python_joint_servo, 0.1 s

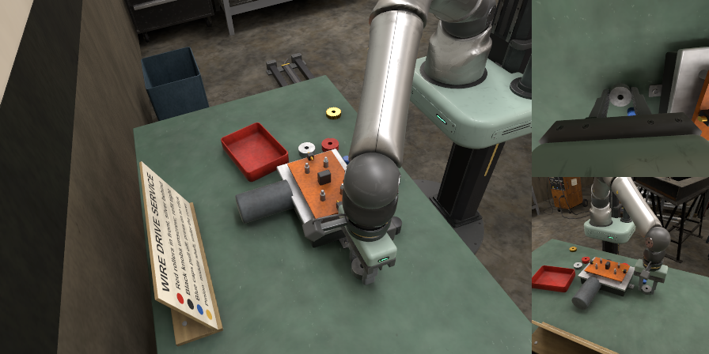R joints -29 54 23 70 -22 60 55, 522 435 16, 0 0 -100, 0 -100 0, 39. Torso joints 505. Camera 727 765 648, -13 -69 -71, -95 30 -12
arm.servo_j([-0.515, 0.949, 0.404, 1.215, -0.381, 1.050, 0.956])
arm.gripper.move(0.039)
torso.move(0.505)

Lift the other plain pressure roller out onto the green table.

arm.servo_j([-0.513, 0.952, 0.405, 1.215, -0.384, 1.048, 0.958])
arm.gripper.move(0.050)
